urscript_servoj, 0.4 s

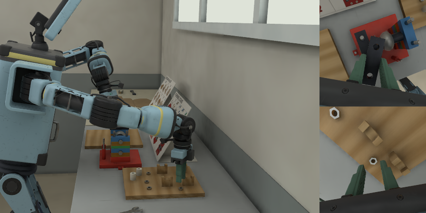R joints 91 51 -93 67 88 -77 -125, 541 -437 68, -1 -1 -100, 62 78 -2, 31. L joints 121 27 -108 129 -101 63 65, 360 36 200, 26 -22 -94, -65 -76 0, 27. Torso joints 500. Base. Camera 70 -1742 648, 27 94 -22, 96 -27 3
servoj([1.5923, 0.8888, -1.6318, 1.1734, 1.5326, -1.3516, -2.1739]) # right
rq_move(184) # right
servoj([2.1066, 0.4700, -1.8875, 2.2468, -1.7709, 1.0955, 1.1319]) # left
rq_move(191) # left
set_torso([0.500])
set_base([0.000, 0.000, 0.0000])

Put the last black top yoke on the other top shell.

servoj([1.5894, 0.8874, -1.6330, 1.1714, 1.5332, -1.3499, -2.1742]) # right
servoj([2.0824, 0.0594, -1.8147, 1.9587, -1.7358, 1.2737, 1.7016]) # left
rq_move(219) # left
